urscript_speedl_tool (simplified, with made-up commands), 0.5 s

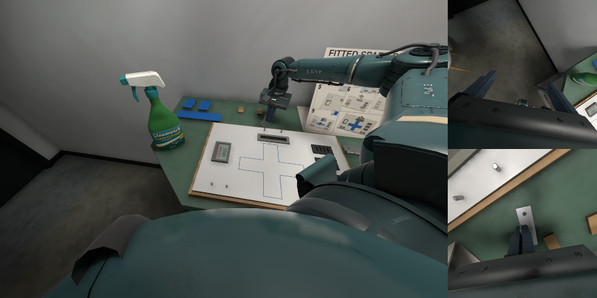R 201 413 531, 0 100 0, -89 0 46, 3. L -448 108 81, -30 88 36, 78 1 63, 105. Base. Head -31 49. Camera 417, 0 76 65, 100 0 0

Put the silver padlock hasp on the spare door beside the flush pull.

right: speedl(in_tool([0.003, -0.003, -0.050, 0.00, 0.00, -0.21]), a=5)
right: rq_move(255)
left: speedl(in_tool([0.000, 0.000, 0.000, 0.00, 0.00, 0.00]), a=5)
left: rq_move(12)
set_base([0.000, 0.000, 0.000])
set_head([0.00, 0.00])
